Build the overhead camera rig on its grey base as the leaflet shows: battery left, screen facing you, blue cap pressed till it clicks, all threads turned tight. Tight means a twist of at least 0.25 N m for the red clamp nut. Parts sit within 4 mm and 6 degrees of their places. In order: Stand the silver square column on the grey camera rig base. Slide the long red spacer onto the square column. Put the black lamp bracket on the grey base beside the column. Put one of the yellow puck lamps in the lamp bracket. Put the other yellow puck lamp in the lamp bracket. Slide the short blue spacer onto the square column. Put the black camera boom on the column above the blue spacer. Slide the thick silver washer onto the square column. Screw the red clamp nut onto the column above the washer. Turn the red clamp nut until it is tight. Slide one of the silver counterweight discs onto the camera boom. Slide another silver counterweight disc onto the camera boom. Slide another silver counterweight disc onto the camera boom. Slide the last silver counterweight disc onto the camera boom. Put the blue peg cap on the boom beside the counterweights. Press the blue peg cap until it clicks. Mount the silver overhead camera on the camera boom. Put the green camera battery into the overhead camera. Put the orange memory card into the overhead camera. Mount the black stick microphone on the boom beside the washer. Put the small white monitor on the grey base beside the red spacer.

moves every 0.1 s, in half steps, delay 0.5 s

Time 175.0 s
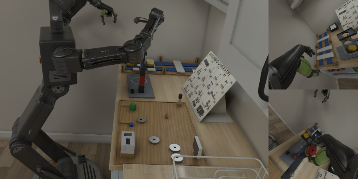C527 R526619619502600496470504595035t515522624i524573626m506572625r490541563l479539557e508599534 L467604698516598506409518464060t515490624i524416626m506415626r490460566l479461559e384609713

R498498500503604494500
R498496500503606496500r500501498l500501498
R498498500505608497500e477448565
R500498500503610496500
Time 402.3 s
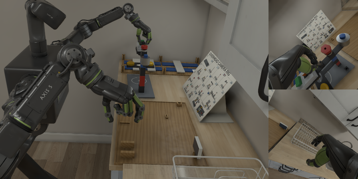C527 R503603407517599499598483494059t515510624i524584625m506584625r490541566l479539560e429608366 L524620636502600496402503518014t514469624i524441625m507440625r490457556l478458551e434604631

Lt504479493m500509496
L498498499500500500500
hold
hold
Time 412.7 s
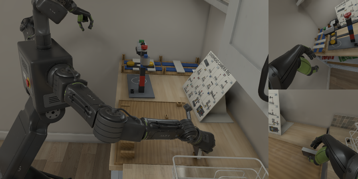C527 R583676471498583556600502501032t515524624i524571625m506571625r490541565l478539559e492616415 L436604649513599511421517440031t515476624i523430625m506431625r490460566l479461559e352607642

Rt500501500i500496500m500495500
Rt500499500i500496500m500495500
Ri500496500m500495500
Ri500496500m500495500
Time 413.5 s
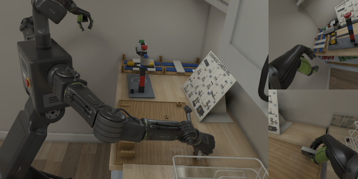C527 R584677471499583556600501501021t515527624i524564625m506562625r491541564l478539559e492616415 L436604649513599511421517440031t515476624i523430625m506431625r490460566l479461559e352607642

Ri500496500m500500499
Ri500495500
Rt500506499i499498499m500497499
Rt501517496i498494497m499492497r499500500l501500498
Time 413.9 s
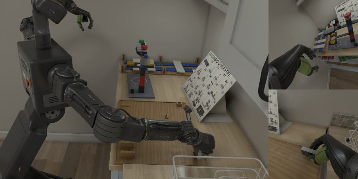C527 R584677471499583556600501501017t515526624i524559625m506557625r491541564l478539559e492616415 L436604649513599511421517440031t515476624i523430625m506431625r490460566l479461559e352607642

Rt502526492i497489495m499487494r499500498
R496500505t503528490i497487494m499486493r500500497l501500497
R496488505t503528489i498486494m499486493
R498472504500500500500r500500497l501500498
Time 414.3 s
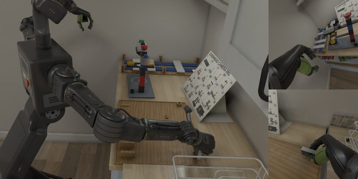C527 R584677471499583556600501501015t515526624i524555626m506556625r491541564l478539559e492616415 L436604649513599511421517440031t515476624i523430625m506431625r490460566l479461559e352607642

R499454502t502526491i498488495m498487494l500500498
R497452501t502529489i496488495m499487493r500501497l500500498
R496460500t502521493i497491497m500489495l500500498
R496474500m500490495r500501498l500501498
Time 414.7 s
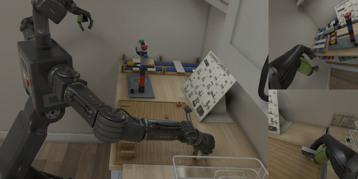C527 R584677471498583556600501501011t515529624i523555625m507554625r490541562l479539557e492616415 L436604649513599511421517440031t515476624i523430625m506431625r490460566l479461559e352607642

R500484500t502523492i497490496m498488494l500501498
R500494500t502526491i497488495m498487493r499501499
Rt503529489i497487494m499486492l500501499
Rr500501499l500501499
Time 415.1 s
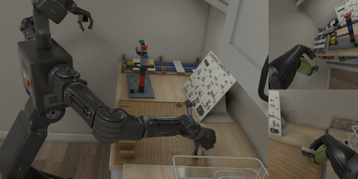C527 R584669471498583556600502501010t515529624i524554625m507554625r490541558l479539554e491615413 L436604649513599511421517440031t515476624i523430625m506431625r490460566l479461559e352607642

R490492509r500501499l500501499
R477478522
R461476544
R445488565
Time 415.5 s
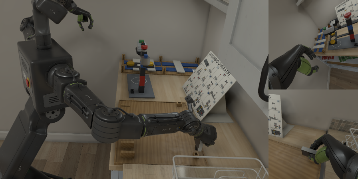C527 R584667471498583556600502501010t515529624i524554625m505554626r490542557l478540552e491615413 L436604649513599511421517440031t515476624i523430625m506431625r490460566l479461559e352607642

R434500580
R433504586i497489495m496485492
R434506589
R436508590500498500500
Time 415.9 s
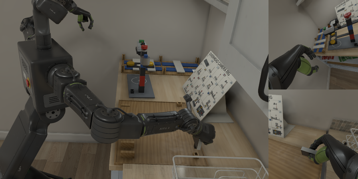C527 R582665474498583556600502501010t515529624i524554625m509554625r490543556l478542551e489615413 L436604649513599511421517440031t515476624i523430625m506431625r490460566l479461559e352607642

R438508589i498487494m504489493
R439508591500498500500
R439506591501498498500
R441506592t500529489m502487493
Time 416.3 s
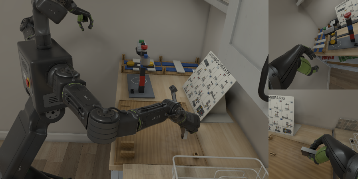C527 R568665490498583556600501501010t515529624i523554625m506554625r490543556l478542551e488615411 L436604649513599511421517440031t515476624i523430625m506431625r490460566l479461559e352607642

R443506593500498500500e558506552
R447506595e562508567
R449504595
R447504595500498500500
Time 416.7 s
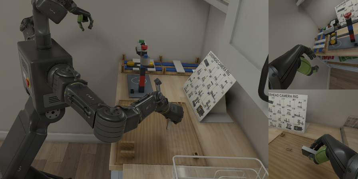C527 R553667512497583555600501503010t516529624i523555625m504553625r490543556l478542551e496616417 L436604649513599511421517440031t515476624i523430625m506431625r490460566l479461559e352607642

R449502595i497489496m496486492
R450502596
R452500597498498499500e544516612
R454498598e536510615
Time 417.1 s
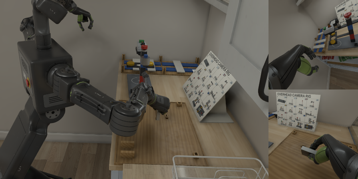C527 R542668530497583555600501504010t516529624i524554625m509554625r490543556l478542551e505618427 L436604649513599511421517440031t515476624i523430625m506431625r490460566l479461559e352607642

R458496599501498498500e526506619
R458496599e516510617
R462492599500498500500e505510616
R464492600500498500500t502529489m496485491e497504615
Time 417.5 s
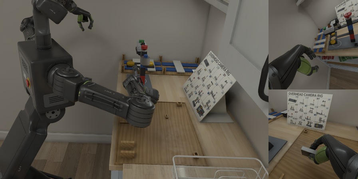C527 R530670554497584555600500505010t515529624i523554625m509554625r490543556l478542551e520624453 L436604649513599511421517440031t515476624i523430625m506431625r490460566l479461559e352607642

R466490601e490500611
R470488601500498500500e481500606
R476486599m500486492e475496600
R481484592e470496592
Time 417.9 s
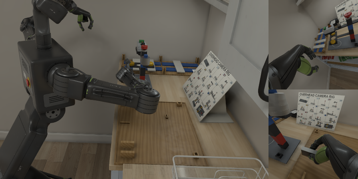C527 R522670573497584554600499506010t515529624i523554625m509554625r490543556l478542551e523625473 L436604649513599511421517440031t515476624i523430625m506431625r490460566l479461559e352607642

R484492574e473500571
R491502549e479504547
R498508523501498498500e488502527
R501502507e494500513
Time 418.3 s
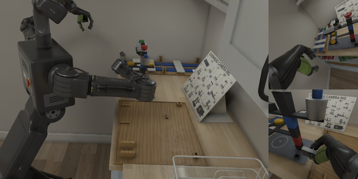C527 R514668599496585553600500508010t515529624i522555625m504554625r490543556l478542551e520625502 L436604649513599511421517440031t515476624i523430625m506431625r490460566l479461559e351607642

hold
Rt501528489
hold
hold
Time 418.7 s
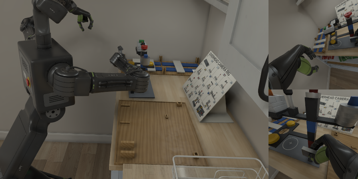C527 R511668613496585553600499508010t515529624i522555625m504554625r490543556l478542551e516625513 L436604649513599511421517440031t515476624i523430625m506431625r490460566l479461559e352607642

hold
R499496493
hold
hold
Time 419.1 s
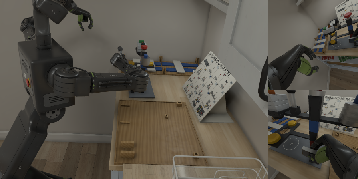C527 R511668614496584553600499509010t515529624i522555625m504554625r490543556l478542551e515625514 L436604649513599511421517440031t515476624i523430625m506431625r490460566l479461559e352607642

hold
hold
R499500497
R500504496501498498500
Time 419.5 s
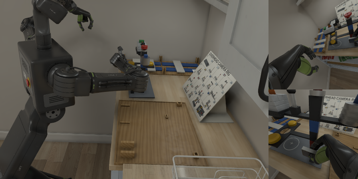C527 R511668614496584553600499509010t514529624i522555625m504554625r490543556l478542551e515625513 L436604649513599511421517440031t515476624i523430625m506431625r490460566l479461559e352607642

R501508494502498496500t500528489
R501508494502498496500
R500508496501498498500
R500510496
R502510496
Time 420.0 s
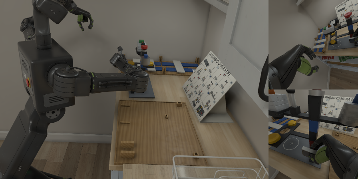C527 R511668614496584554600498509010t514529624i522555625m504554625r490543556l478542551e515625513 L436604649513599511421517440031t515476624i523430625m506431625r490460566l479461559e352607642

R502508496
R499508497
R499508497
R499508497
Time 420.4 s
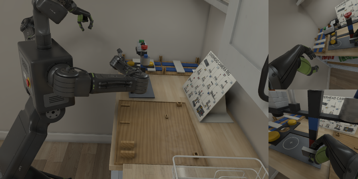C527 R511671614497584554599497511010t514529624i522555625m504554625r490543556l478542551e515627512 L436604649513599511421517440031t515476624i523430625m506431625r490460566l479461559e352607642

R499508497
R499508497
R499508497
R499508497
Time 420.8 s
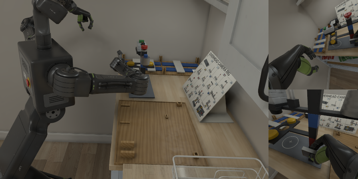C527 R512673614497584554599496511010t514529624i522555625m504554625r490543556l478542551e515628512 L436604649513599511421517440031t515476624i523430625m506431625r490460566l479461559e352607642

hold
hold
R499498497
hold
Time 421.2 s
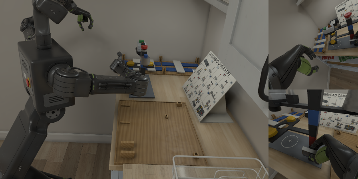C527 R512676614497584554599497511010t514529624i522555625m504554625r490543556l478542551e515630512 L436604649513599511421517440031t515476624i523430625m506431625r490460566l479461559e352607642

hold
hold
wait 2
R500498496t500515496i500494498m501493497
Rt500499500i500499500m500499500
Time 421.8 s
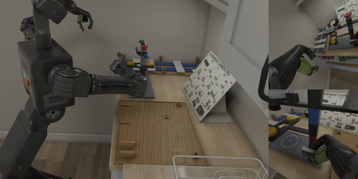C527 R512676614497584554599497511010t514529624i522555625m504554625r490543556l478542551e515631512 L436604649513599511421517440031t515476624i523430625m506431625r490460566l479461559e352607642

Rt500498500i500502500m499502500
Rt500497500i499504500m499504500
Rt500495499i500513500m500511499r500499502l500499501
Rt501495500i500511500m501511500r500497503l501497503
Rt501501500i501506500m502507500r500498506l501498505
Rr500499504l501499503
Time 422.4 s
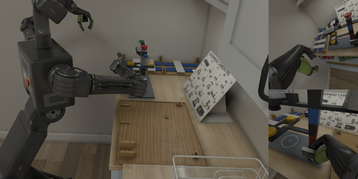C527 R512676613497584554599497511012t514528624i523555626m505555625r490543556l478542551e515630512 L436604649513599511421517440031t515476624i523430625m506431625r490460566l479461559e352607642

R500484489t501504500l501500502
R501460474m501500500r500500503l500500502
R497440453501498498500t500498500i500504500m501504500l500500502
R488432433498498499500t500497500e525460454
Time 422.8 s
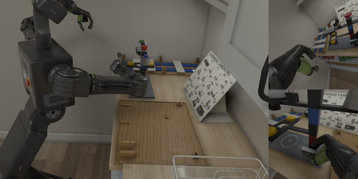C527 R512676613497584554599497511027t514523624i523566626m504565625r490541557l478540552e515631512 L436604649513599511421517440031t515476624i523430625m506431625r490460566l479461559e352607642

R479434420496496500500r500500502l501500502
R469444412491494500500r500500502
R464452409487490499500r500500502
R462452409484488497500l500500501e512458453
